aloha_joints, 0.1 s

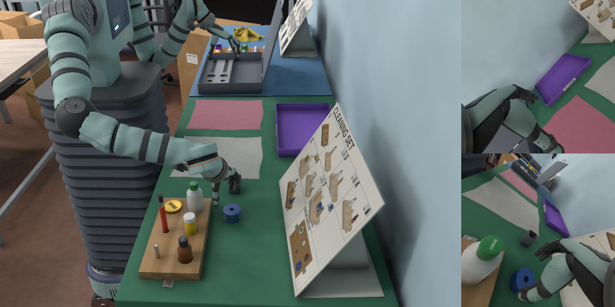R joints 17 61 -28 74 122 -67 -55, 417 -412 78, -2 1 -100, 50 87 0, 63, tips 13 1 104, 20 77 106, 5 77 105. L joints 12 -5 -10 137 45 -144 62, 374 156 255, 0 0 -100, -100 0 0, 81, tips 13 10 103, 18 -89 104, 3 -90 105. Torso joints 356. Base. Camera 522 -1267 763, -8 84 -54, 100 7 -4
[0.212, -0.095, -0.180, 2.390, 0.779, -2.511, 1.089, 1.00, 0.013, 0.010, 0.103, 0.018, -0.089, 0.104, 0.003, -0.090, 0.105, 0.295, 1.065, -0.487, 1.287, 2.127, -1.171, -0.959, 0.78, 0.013, 0.001, 0.104, 0.020, 0.077, 0.106, 0.005, 0.077, 0.105, 0.356, 0.000, 0.000, 0.000]

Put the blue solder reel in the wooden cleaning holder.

[0.211, -0.096, -0.181, 2.393, 0.779, -2.513, 1.089, 1.00, 0.013, 0.010, 0.103, 0.018, -0.089, 0.104, 0.003, -0.090, 0.105, 0.340, 1.007, -0.500, 1.193, 2.106, -1.177, -1.000, 0.78, 0.013, 0.001, 0.104, 0.020, 0.077, 0.105, 0.005, 0.077, 0.105, 0.356, 0.000, 0.000, 0.000]
